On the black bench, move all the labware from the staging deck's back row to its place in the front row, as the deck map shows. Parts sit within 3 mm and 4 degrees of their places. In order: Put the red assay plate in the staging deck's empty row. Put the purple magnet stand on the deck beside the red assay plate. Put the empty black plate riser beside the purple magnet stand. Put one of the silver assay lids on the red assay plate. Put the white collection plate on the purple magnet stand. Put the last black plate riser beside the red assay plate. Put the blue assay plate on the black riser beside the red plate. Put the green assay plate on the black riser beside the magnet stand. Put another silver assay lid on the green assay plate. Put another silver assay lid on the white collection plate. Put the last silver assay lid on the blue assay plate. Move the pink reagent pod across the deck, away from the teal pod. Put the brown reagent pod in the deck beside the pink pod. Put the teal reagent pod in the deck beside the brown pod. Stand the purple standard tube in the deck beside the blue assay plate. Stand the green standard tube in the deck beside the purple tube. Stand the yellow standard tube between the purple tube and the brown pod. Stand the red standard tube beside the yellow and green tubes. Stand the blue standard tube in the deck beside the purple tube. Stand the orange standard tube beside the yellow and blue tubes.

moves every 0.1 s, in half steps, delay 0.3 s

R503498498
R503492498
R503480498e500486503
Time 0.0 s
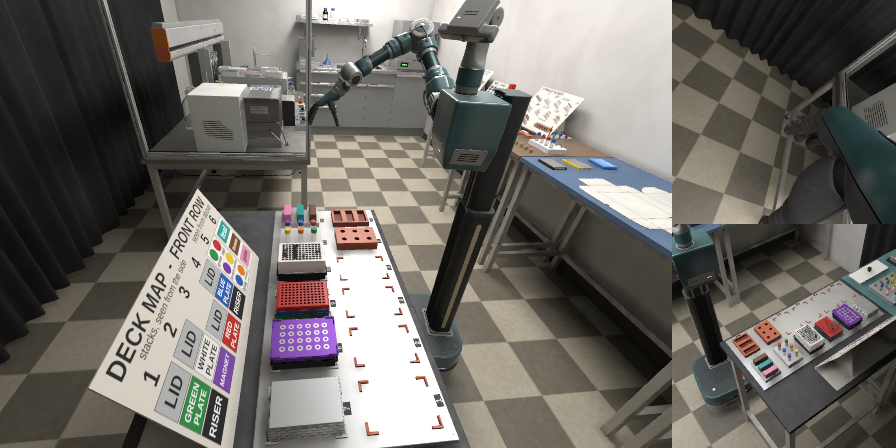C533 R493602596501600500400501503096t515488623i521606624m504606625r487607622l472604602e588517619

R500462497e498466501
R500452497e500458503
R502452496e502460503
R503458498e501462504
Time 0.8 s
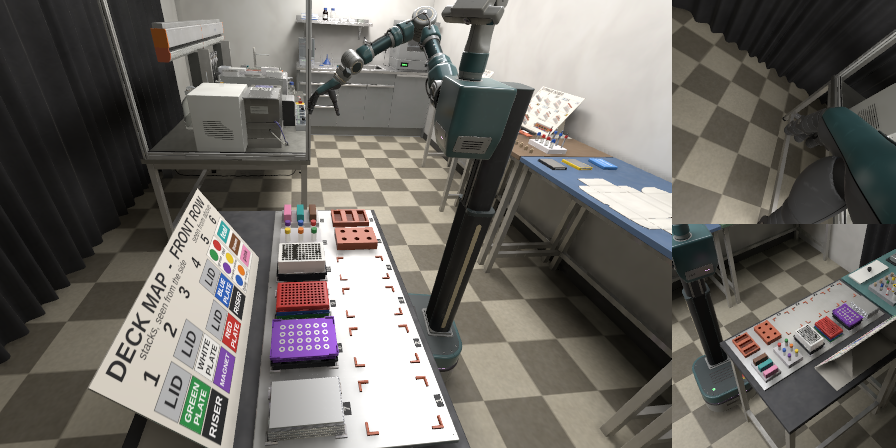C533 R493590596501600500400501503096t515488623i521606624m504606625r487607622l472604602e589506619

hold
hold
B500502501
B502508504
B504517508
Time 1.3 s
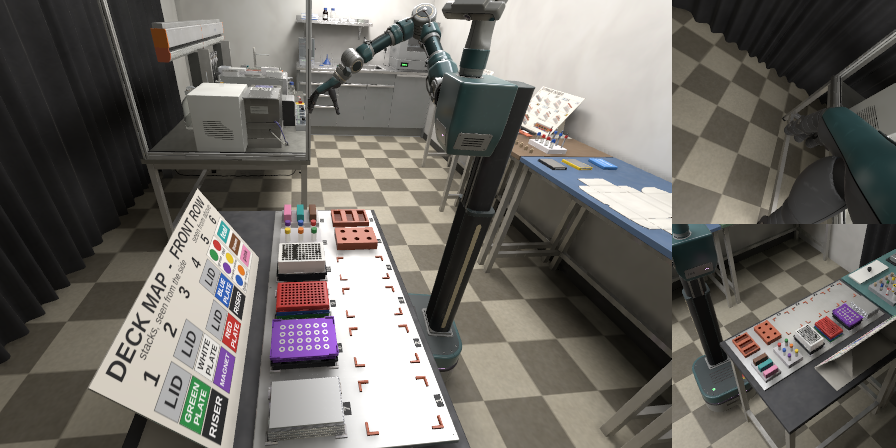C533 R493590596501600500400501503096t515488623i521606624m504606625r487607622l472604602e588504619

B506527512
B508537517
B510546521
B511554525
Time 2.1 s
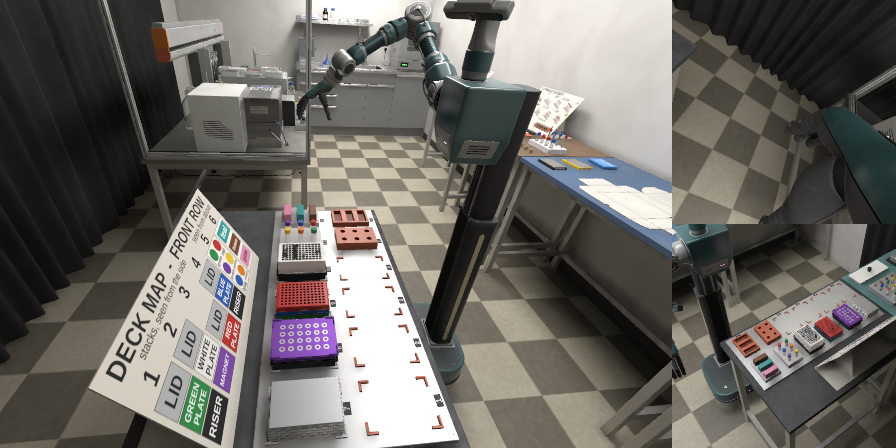C533 R483590567501600500400501497096t515488623i521606624m504606625r487607622l472604602e576504595

B514571533
B514571532
B513568531
B513565530
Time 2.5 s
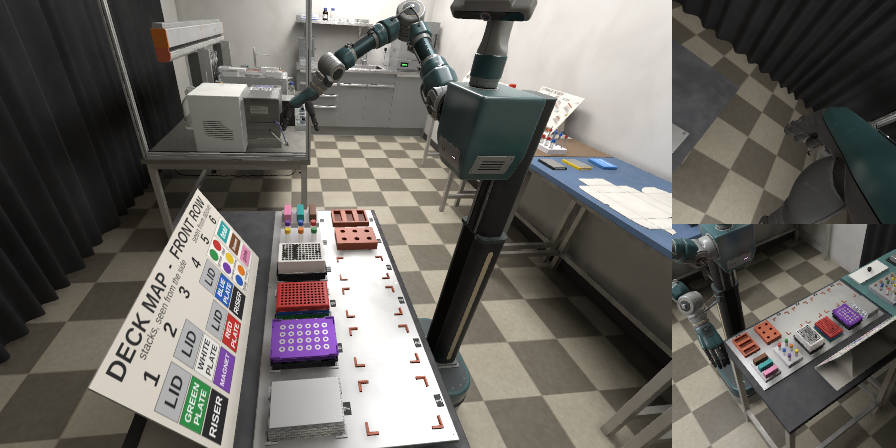C533 R472590527501600500401501488096t515488623i521606624m504606625r487607622l472604602e563504564

B512560528
B511554525
B509546521
B508538518
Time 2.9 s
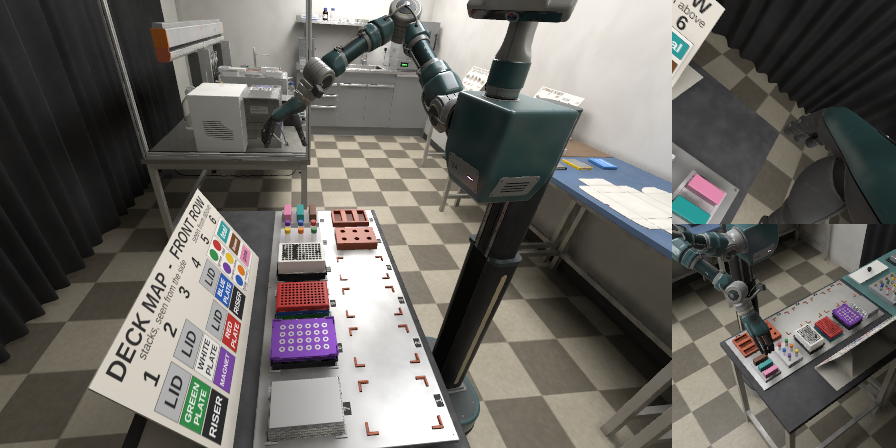C533 R465590485501600500402501479096t515488623i521606624m504606625r487607622l472604602e552504531

B506529513
B504520509
B502510505
hold
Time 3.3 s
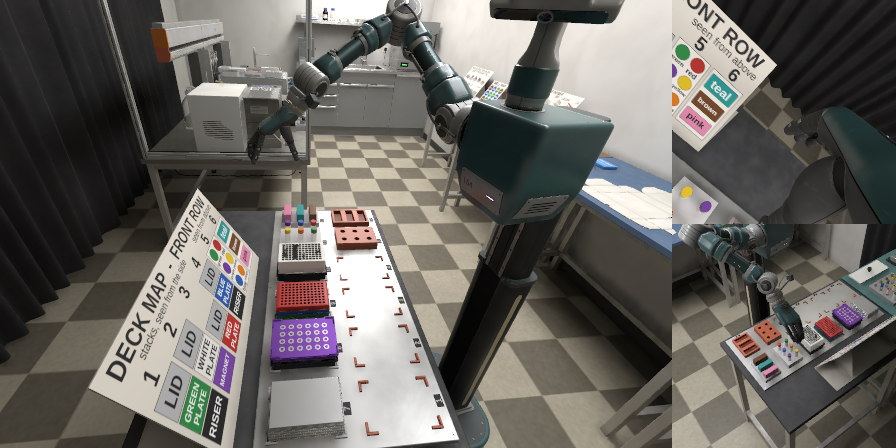C533 R463590456501600500404501473096t515488623i521606624m504606625r487607622l472604602e546504507

hold
hold
hold
hold
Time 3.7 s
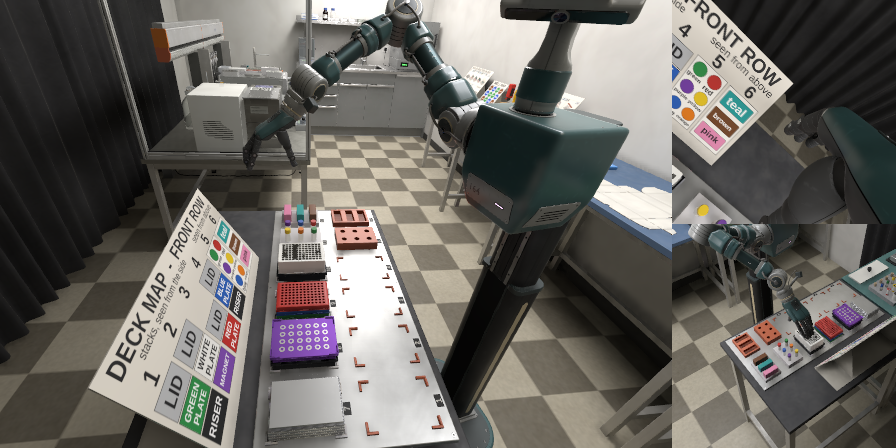C533 R462590448501600500404501471096t515488623i521606624m504606625r487607622l472604602e545504501

hold
hold
hold
hold
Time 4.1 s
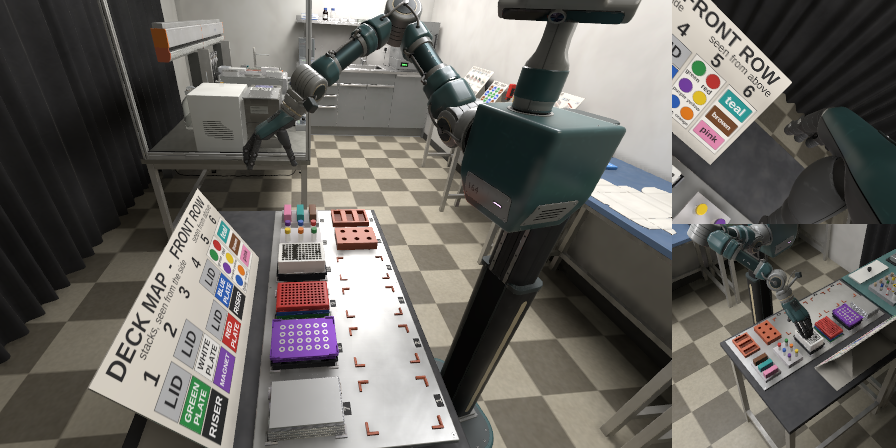C533 R462590448501600500404501471096t515488623i521606624m504606625r487607622l472604602e545504500

Rr500497501
Ri501500500m501500500r500476499l501488505
Ri502500500m502500500r501442481l505457504
Ri502500500r502441455l507438480
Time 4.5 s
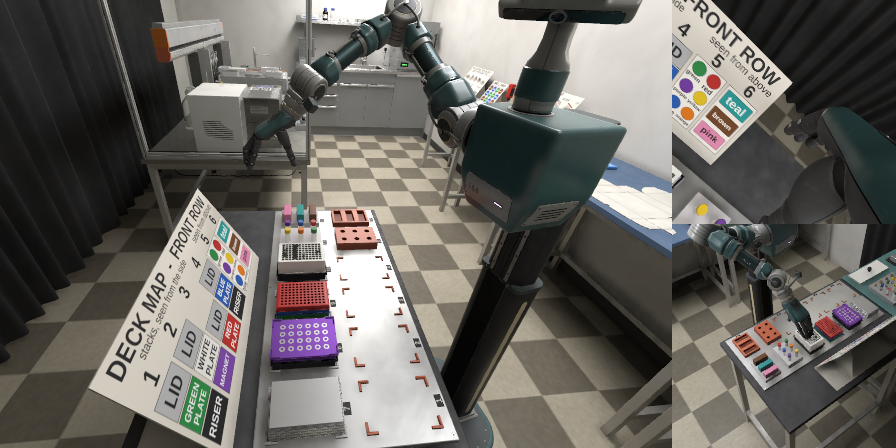C533 R462590448501600500404501471096t515488623i521606624m504606625r487607622l472604602e545504500

Rr503464451l505452456
Rl503480459
hold
Rr500500497l500501492
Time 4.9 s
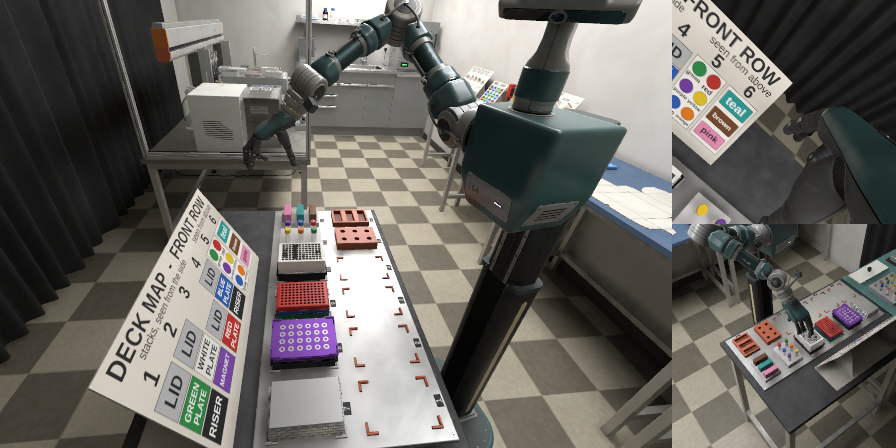C533 R462590448501600500404501471096t515488623i523605624m506606625r489549601l476558604e545504500

Rr500500498
R504500502r500500498
R504500512r500500498
R505502526500502500500
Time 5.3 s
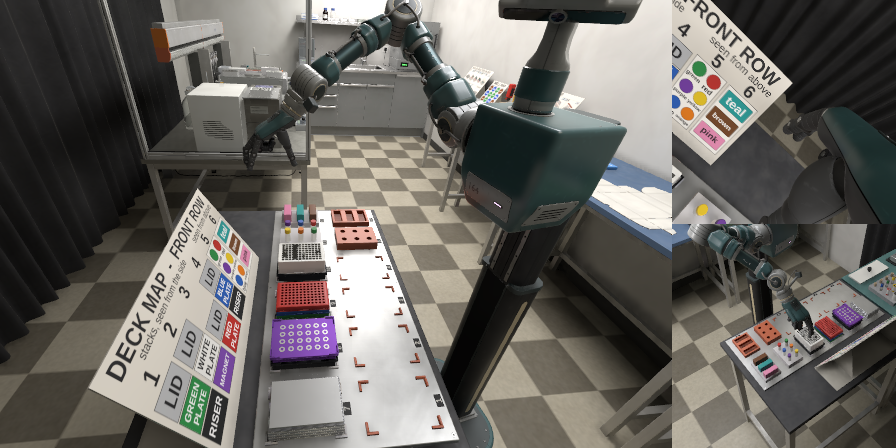C533 R462590448501600500404501471096t515488623i523606624m506606625r490539570l479538562e545504500

R507506538e520530535
R510510548500502500500r500501499e525544544
R514518553499502498500e527554550
R517526550498500497500r500501499e528564552
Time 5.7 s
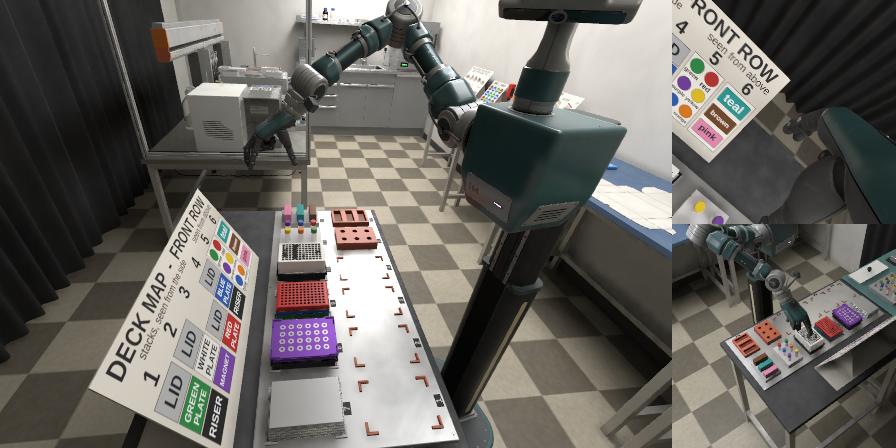C533 R462590451501600500404501471096t515488623i523606624m506606625r490539568l478539560e546505502

R520538545496498495500e526576553
R523550535495494494500e525590551
R525560519492488493500e517602545
R526568497491482492500e508612537
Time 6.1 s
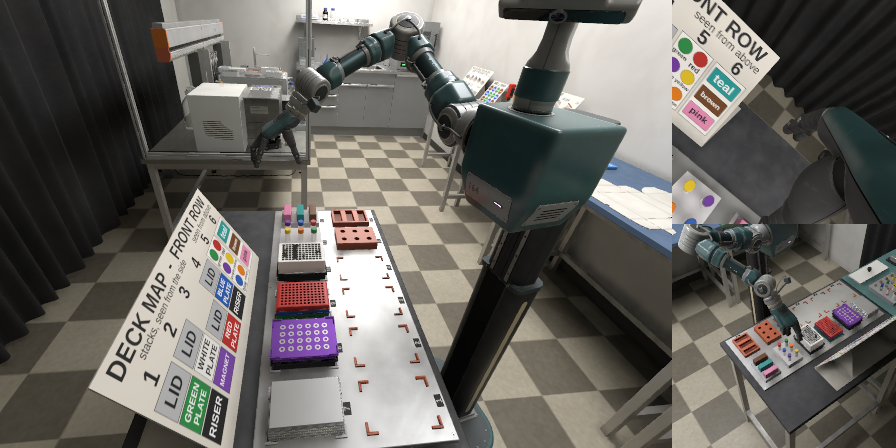C533 R464594461502600499404502472096t515488623i523606624m506606625r490540567l478539560e552515512

R525572473491476492500e497616525
R523574449491470492500e486620514
R523570423489462493500e472622499
R521562400491456495500e458616485
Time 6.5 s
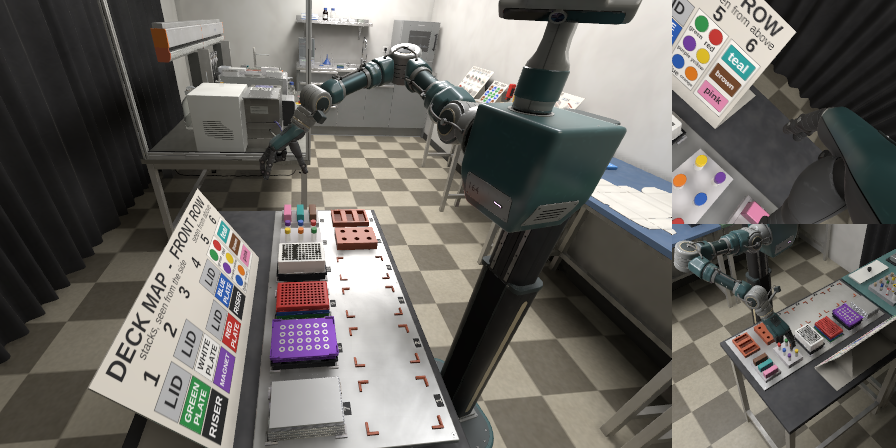C533 R469605466507600493407504465096t515488623i523606624m506606625r490540566l478539560e556535521

R521554381492450499500e445606469
R520540367492444503500e435594457
R525530363494442505500e432584446
R526514362496442508500e429568439
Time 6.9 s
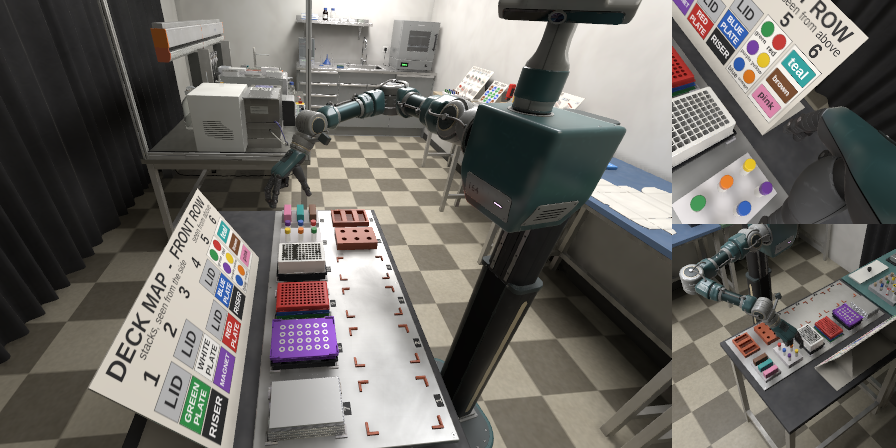C533 R474620452515598489419506442096t515488623i523606624m506606625r490540566l478539560e550560521

R529504365499442511500e427550433
R530496372500444513500e428534432
R529492385500446513500e434522432
R529488401501450514500e442514436
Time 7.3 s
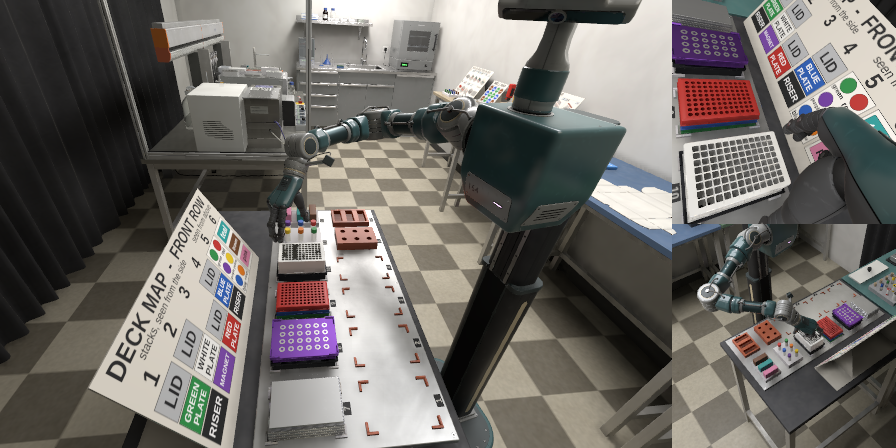C533 R478627424516598491449501414096t515488623i523606624m506606625r490540566l478539560e536578510

R529488417501456514500e450504443
R527486431503464513500e459500451
R522488447503472510500e468500459
R518490461501478507500e478500469
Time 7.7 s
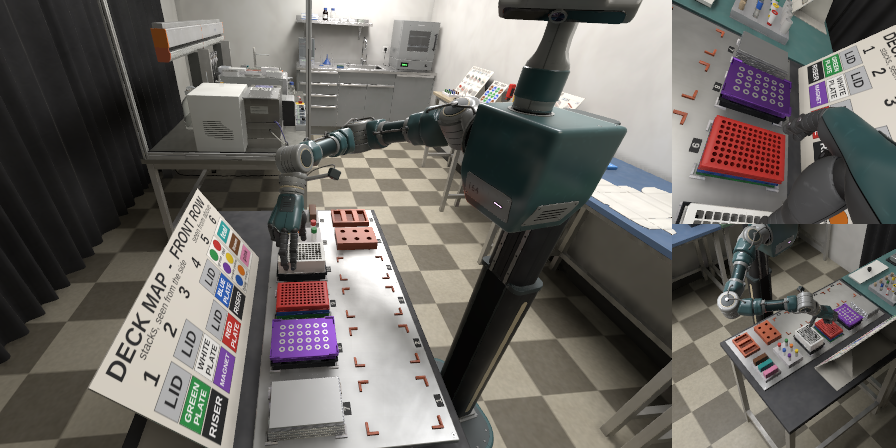C533 R484626400509600497486498401096t515488623i523606624m506606625r490540566l478539560e522583496

R510494477501486504500e486496483
R507498489e495498494
R503500498
hold
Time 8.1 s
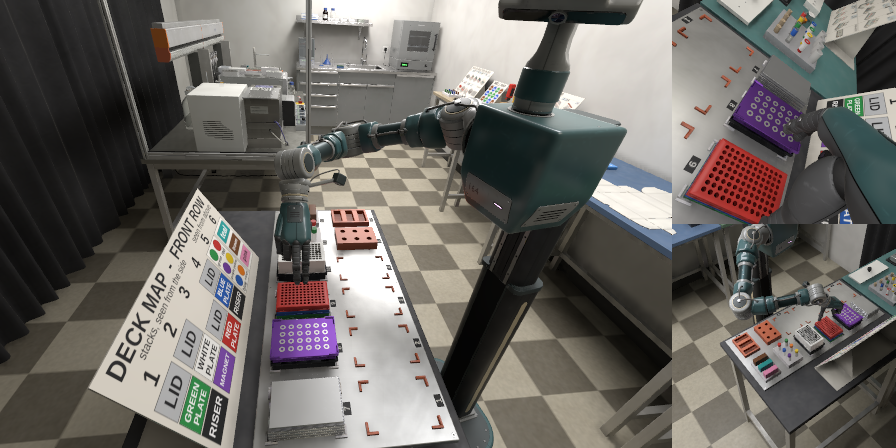C533 R488623389501600500508500400096t515488623i523606624m506606625r490540566l478539560e515583487

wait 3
R503498498
R506498498
hold
hold
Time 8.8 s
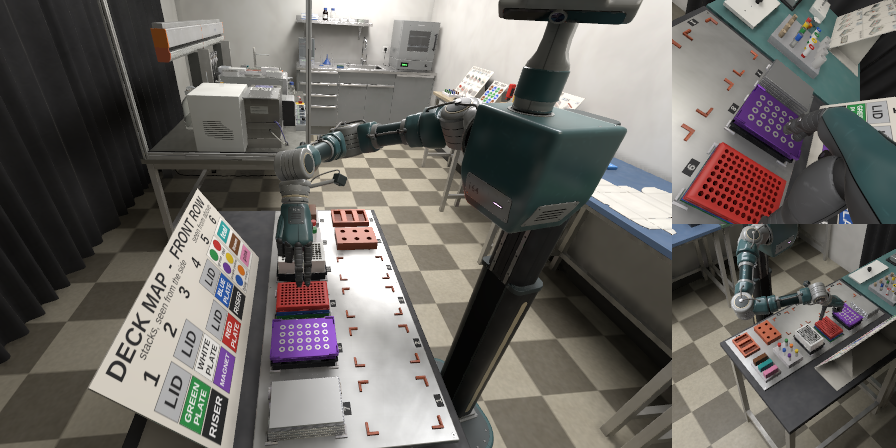C533 R488623388501600500511500401096t515488623i523606624m506606625r490540566l478539560e514583486

hold
R502518499t500504501i500494501m500496500
R503536498t500505501m500495500
R503554498t500504501m500495500
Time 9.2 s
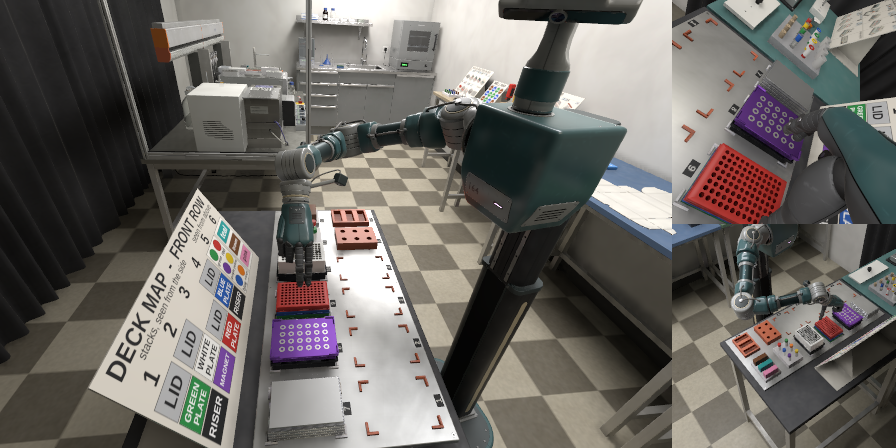C533 R488623388501600500511500401096t515488623i523606624m506606625r490540566l478539560e514583486

R503560498t500505501i500498500m500499500l500500499
R503554500t500501500i501500500m500498500
R503538500
R502518499t500499500i500501500
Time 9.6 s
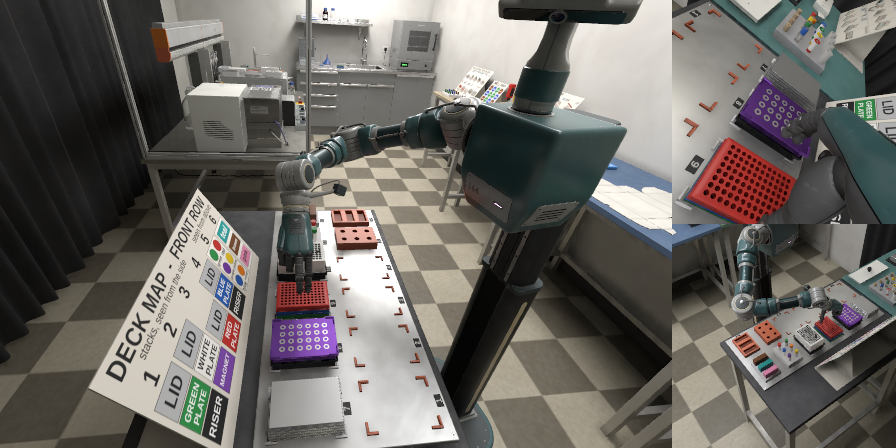C533 R488631388501600500511500401093t515493624i523599625m506601625r490540566l478539560e515586486

R503506498l501500500
hold
hold
R500510500
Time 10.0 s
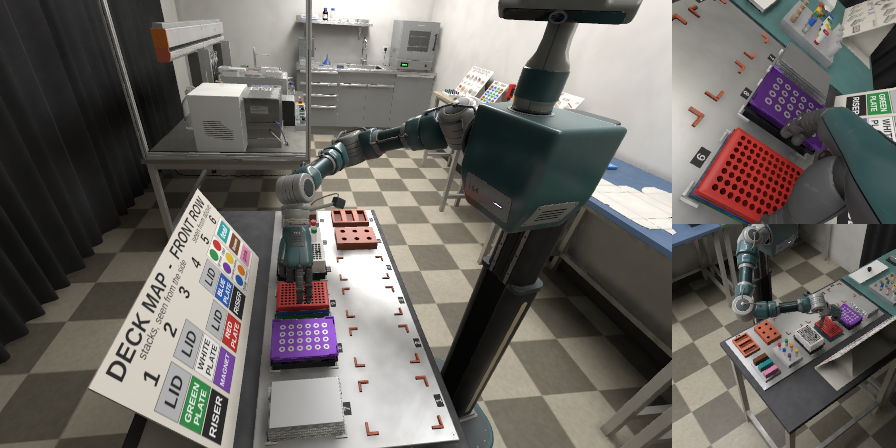C533 R488638388501600500511500401091t515493624i524600625m506600625r490540566l478539559e516589485

R500524500500498500500
R500534500
R502534499t500502500i500497500m500497500
R502528499t500508500i500495500m500495500
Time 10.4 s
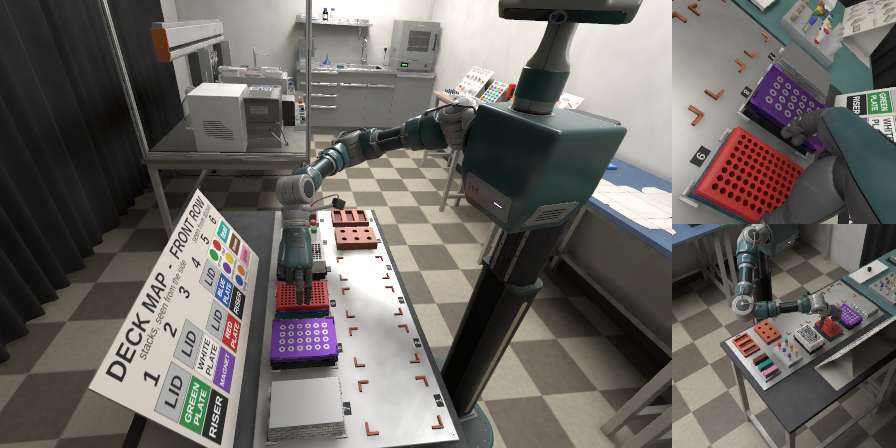C533 R488640388501600500511500401091t515494625i523600625m506600625r490540566l479539559e516589485

R502520499t500509500i500495500m500495500
R503512498t500503500i500495500m501495500
Rt500498500i501500500m501500500
Rt500507501i500497501m500497500r500500499
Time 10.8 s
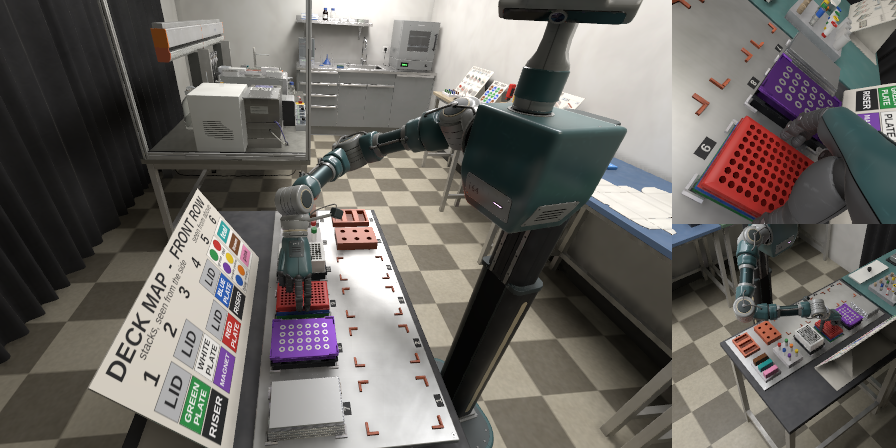C533 R488646388501600500512500401082t515499625i523596625m506596625r490540566l479539559e517592485

Rt500518501i500494501m500494500r500500497l500500498
R503500500t501523500i499489501m500490500
R502498499t501520500m500489500r500500497l501500497
R502486499i499489501r500500497
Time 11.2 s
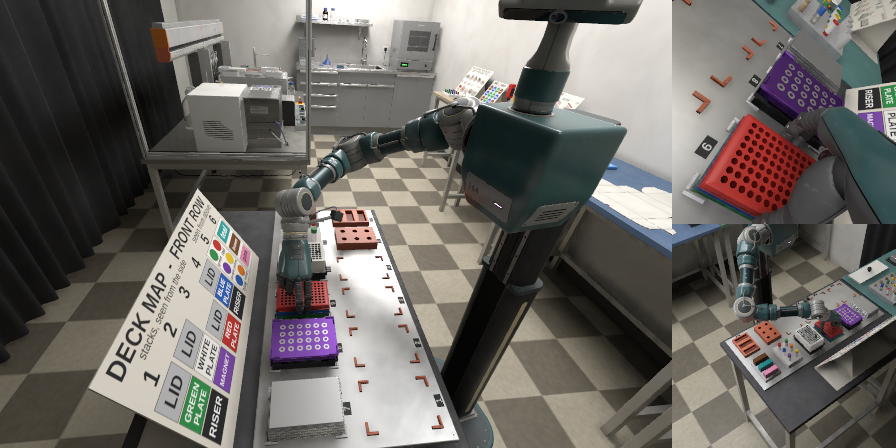C533 R488647388501600500512500401079t515500625i524594626m506594625r490540566l479539559e518593484

R509472498r500500497l501501497
R537464502r500500497
R569466507
R597480510r500501497l500500498
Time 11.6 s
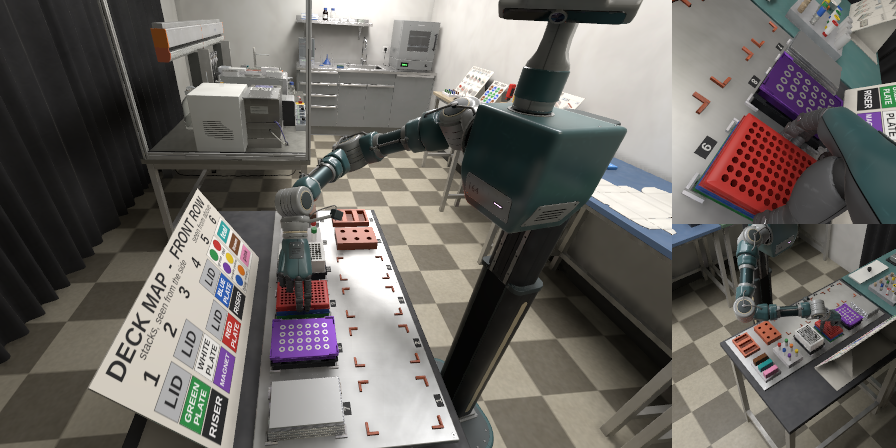C533 R488646388501600500512500401077t515502625i524594626m506594625r490540562l479539556e518592484

R610492510e528490542
R617504510
R615512511t500520500r499501498l500501499
R610526510
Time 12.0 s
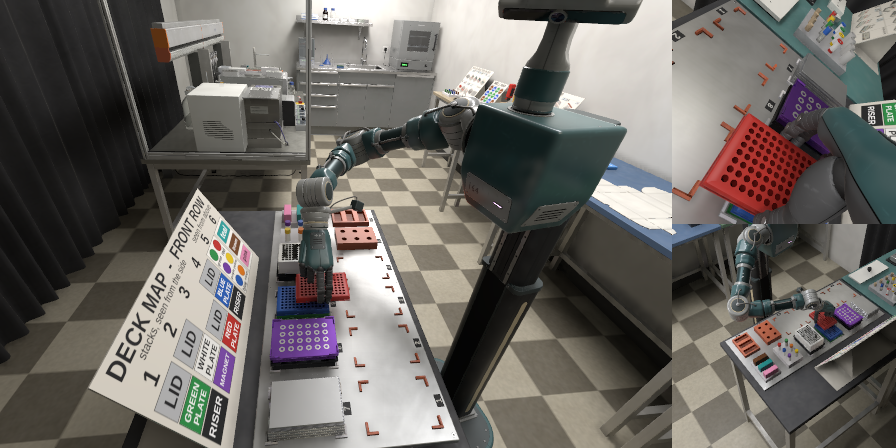C533 R503640390501600500512500401077t515501625i524594626m506594625r491541559l479540553e520590490

R596536509
R567542504r500501499l500501499
R537540502
R514526499
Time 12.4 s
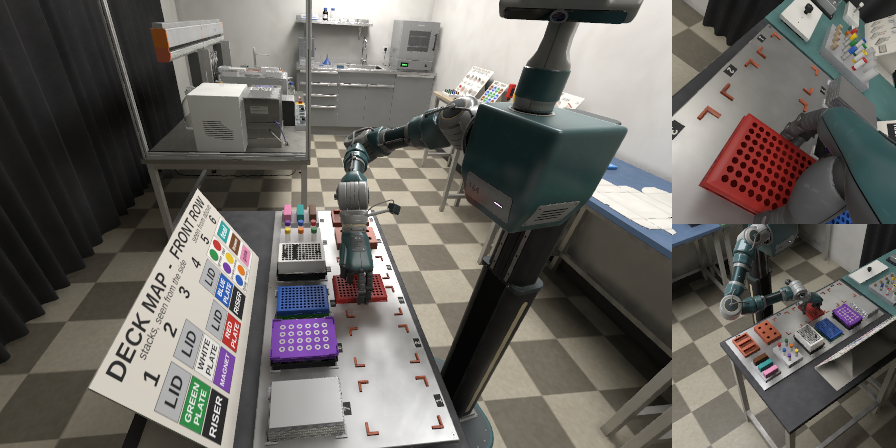C533 R525644392501600500511500401077t515501625i524594626m506594625r490542557l479541552e527591497

hold
R502500499
hold
hold
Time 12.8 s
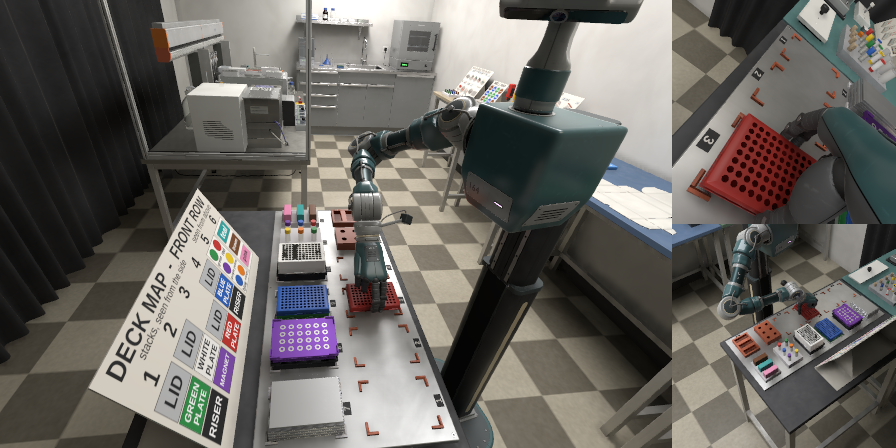C533 R532650393501600500511500401077t515501625i524594626m506594625r490542556l478542551e531595498

R500502497
R500506497
R502510496
R503510498
R502510499
R502508499
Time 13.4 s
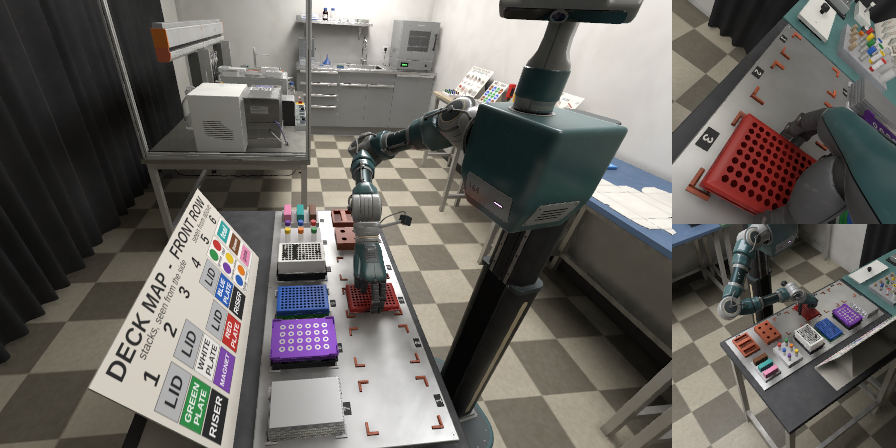C533 R531651393501600500512500401077t515501625i524594626m506594625r490542556l478542551e531595498

R502506499
hold
hold
R503500500t500510501i500495501m500495500
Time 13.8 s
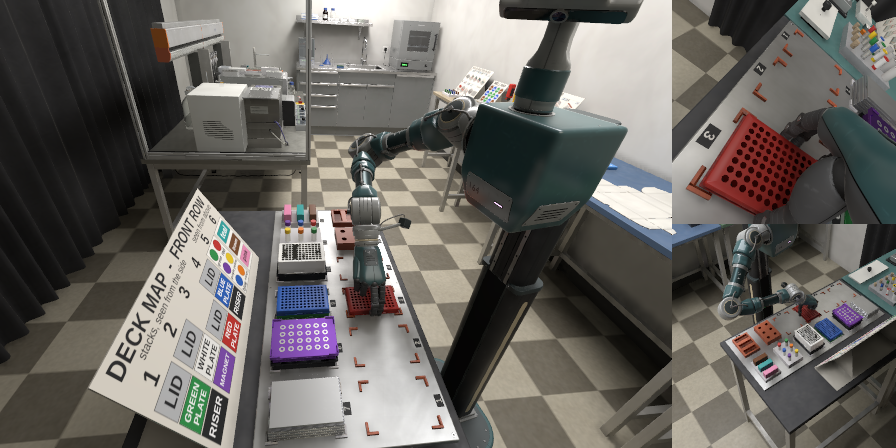C533 R531653393501600500512499401077t515501625i524594626m506594625r490542556l478542551e531596497

R503498500t500499500i500499500m500499500
Ri500501500m500501500
R503494498t500499500i500502500m500502500
R503474498t500499500i500503500m500503500
R501452494t500501500i499500500m500501500
R485434481t500499500i500501500m500502500r500500501l500500501
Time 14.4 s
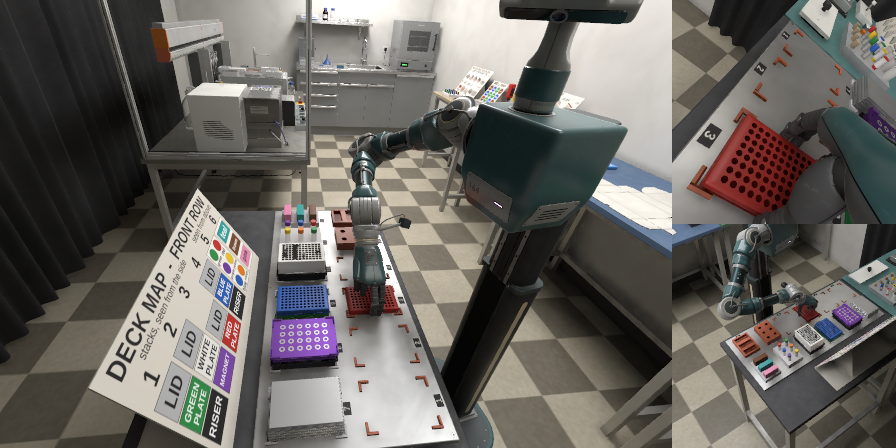C533 R531653393501600500511499401080t515499625i524594626m506595625r490542556l478542551e531596497

R467428465t500497500r500500503l500499503
R447440445i500502500r500499503
R434460432m500501500r500498507l501498505
R426476426t500499500r500499505l500500503
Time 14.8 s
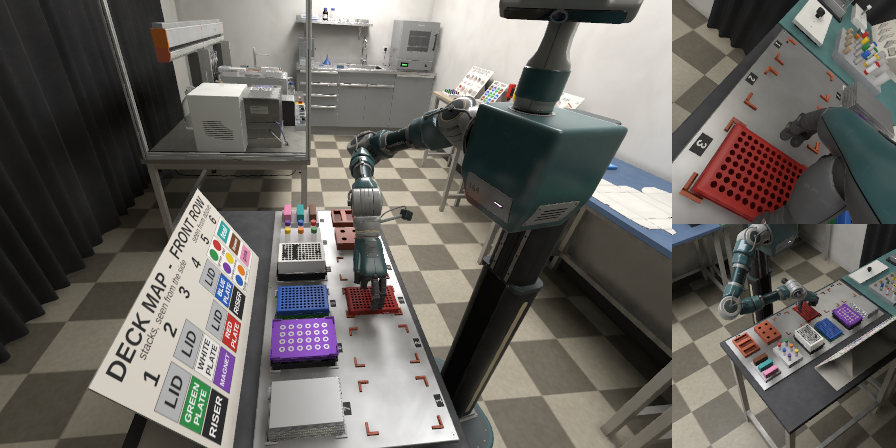C533 R530645392501600500511499401082t515499625i523596626m507597626r490542556l478542551e529594497

R425484424l500500503e451500424
R425490424500500503500r500500502l500500502
R425494424r500500502
R426502426
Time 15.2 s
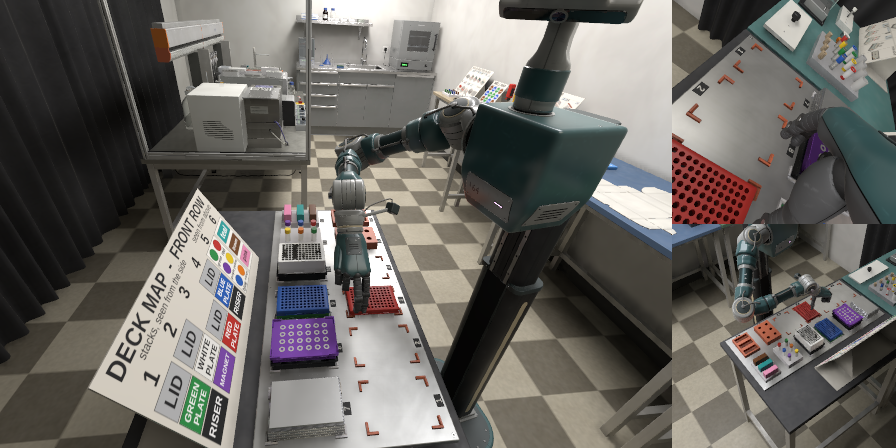C533 R517636379501600500512500401088t515496625i523598626m507598626r490540563l478540556e518594483

R430506430r500500501l501500501
R449516448
R471524469
R490518487l500499501
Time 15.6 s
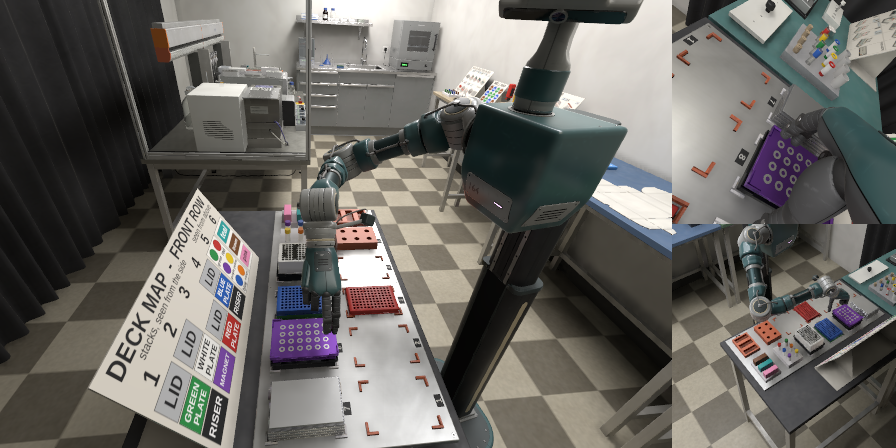C533 R501635363501600500512500401088t515495625i523598626m507598626r490541565l478540558e510594467

hold
hold
hold
R502512499
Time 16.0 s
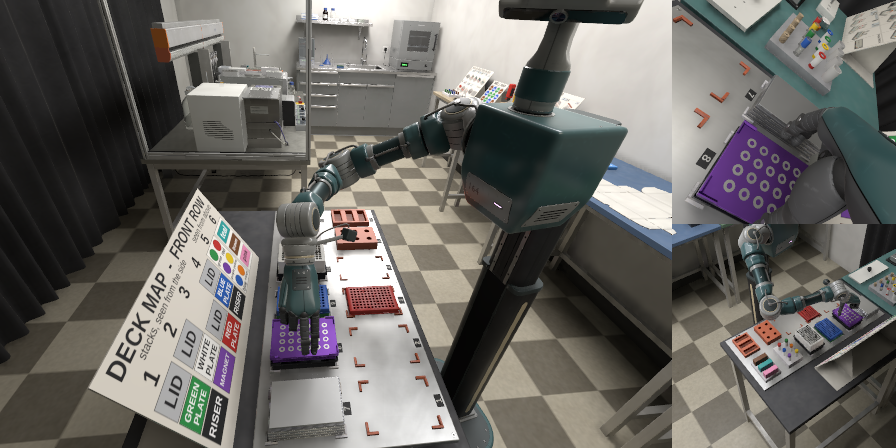C533 R493639356501600500512500401088t515495625i523598626m507598626r490541566l479539559e508596458

R502524499
R503532500
R503532500500502500500
R502526499
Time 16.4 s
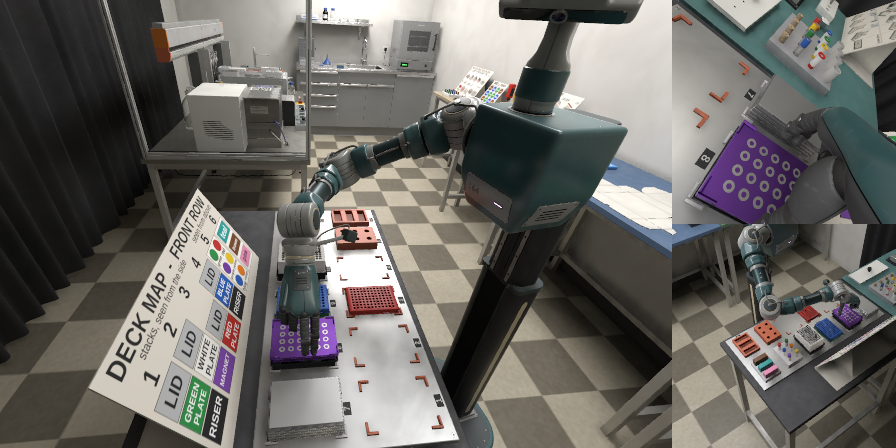C533 R493639356500600500512500401088t515495625i523598626m507598626r490540566l479539560e508596458

R503522500i501500500
R503512500t500507501i500497500m500496500r500500499l500500499
Rt500512502i500494501m500495500r500500497l501500497
R502500499
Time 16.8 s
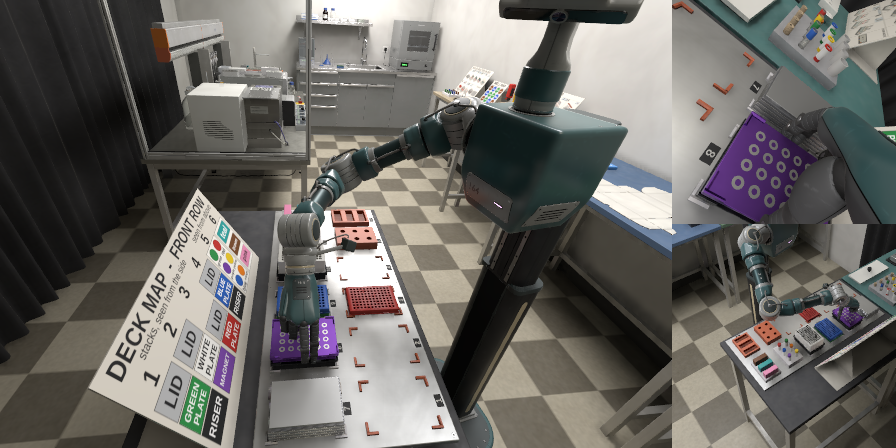C533 R493645356500600500511499401092t515493624i523600625m507600625r490540566l479539560e510598458

Rt501513502i499492502m500494500r500500497l501501497
Rt501515502i499491502m500493500r500500497
Rt501516502i499490502m500492500l500501498
Rt501517502i499490502r500501498
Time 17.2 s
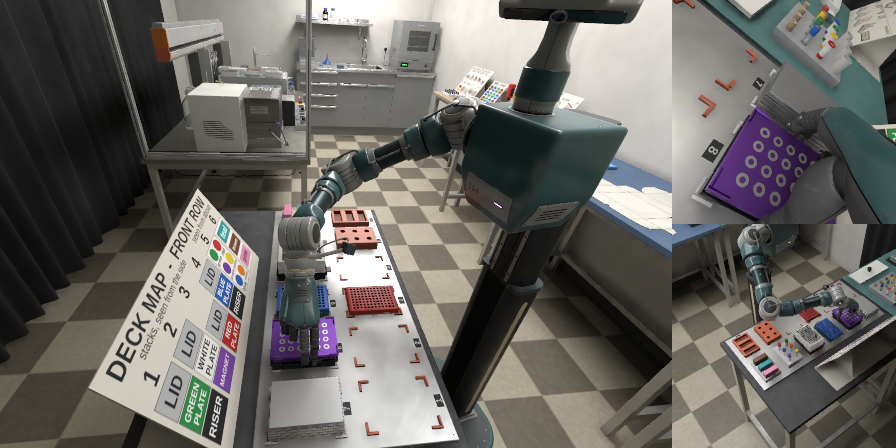C533 R493647356500600500511500401090t515495624i524600625m507598625r490540563l479539557e510599458

Rt501519502i499489502m499492500
hold
Rt501521502i499488502m500491500
Rt501522502m500490500r499501499l500501499
Rt500521502m500491500r499501498l500501498
Rt501525502i499486502m500489500
Rt501526501i499485502
Rt501527501m500488500
Rt501529501i499485502
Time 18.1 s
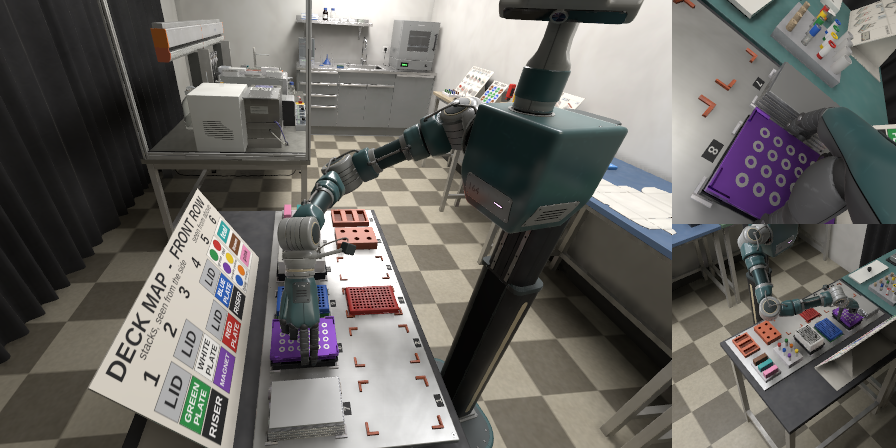C533 R493647356500600500511500401088t515495625i523600625m507597625r490542558l478541553e510599458

Rt501530501i499484502m499487500
Rt501531501i499483502r500501499
Rt501532500m500486499l500500499
Rt501533500i499482502
Rt501535500m500485499r500500499
R502494499
R503484498t501536500i499480502m499484499r500500499l500501499
R513472500
R531460501
R557466504
R583478506
